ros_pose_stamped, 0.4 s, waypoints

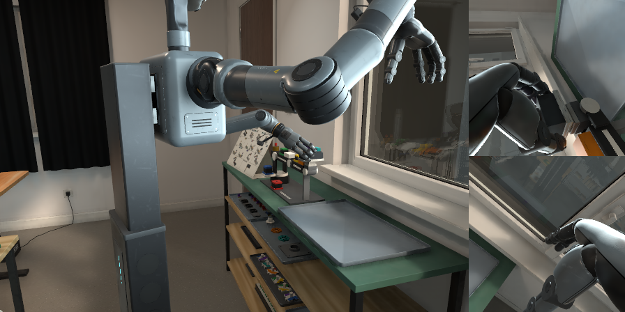R 456 -441 521, 0 0 -100, 98 -18 0, 96, tips 17 -13 122, 29 106 123, 6 107 125, -18 107 121. L 611 79 221, 73 -20 -65, 26 97 0, 57, tips 17 -9 124, 27 -82 125, 6 -83 125, -16 -83 121. Base. Camera -317 -931 515, 49 84 -21, 86 -51 -2
right_pose: {position: {x: 0.4562, y: -0.4406, z: 0.5207}, orientation: {x: -0.768, y: -0.641, z: -0.002, w: 0.000}}
right_gripper: {position: 0.0960}
right_thumb: {thumb_x: 0.0169, thumb_y: -0.0127, thumb_z: 0.1219}
right_index: {index_x: 0.0291, index_y: 0.1060, index_z: 0.1235}
right_middle: {middle_x: 0.0056, middle_y: 0.1070, middle_z: 0.1246}
right_ring: {ring_x: -0.0180, ring_y: 0.1068, ring_z: 0.1211}
left_pose: {position: {x: 0.6115, y: 0.0788, z: 0.2214}, orientation: {x: 0.120, y: 0.900, z: -0.056, w: 0.415}}
left_gripper: {position: 0.0569}
left_thumb: {thumb_x: 0.0169, thumb_y: -0.0090, thumb_z: 0.1239}
left_index: {index_x: 0.0267, index_y: -0.0819, index_z: 0.1246}
left_middle: {middle_x: 0.0056, middle_y: -0.0831, middle_z: 0.1247}
left_ring: {ring_x: -0.0158, ring_y: -0.0831, ring_z: 0.1211}
base: {forward: 0.0000, left: 0.0000, turn_left: 0.000}

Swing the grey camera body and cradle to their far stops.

right_pose: {position: {x: 0.4560, y: -0.4404, z: 0.5210}, orientation: {x: -0.768, y: -0.641, z: -0.002, w: 0.000}}
right_thumb: {thumb_x: 0.0168, thumb_y: -0.0127, thumb_z: 0.1219}
right_index: {index_x: 0.0291, index_y: 0.1059, index_z: 0.1235}
left_pose: {position: {x: 0.6114, y: 0.0789, z: 0.2214}, orientation: {x: 0.120, y: 0.900, z: -0.056, w: 0.415}}
left_gripper: {position: 0.0328}
left_thumb: {thumb_x: 0.0174, thumb_y: -0.0187, thumb_z: 0.1229}
left_index: {index_x: 0.0262, index_y: -0.0749, index_z: 0.1247}
left_middle: {middle_x: 0.0056, middle_y: -0.0743, middle_z: 0.1245}
left_ring: {ring_x: -0.0154, ring_y: -0.0729, ring_z: 0.1211}
base: {forward: 0.0002, left: 0.0000, turn_left: 0.000}
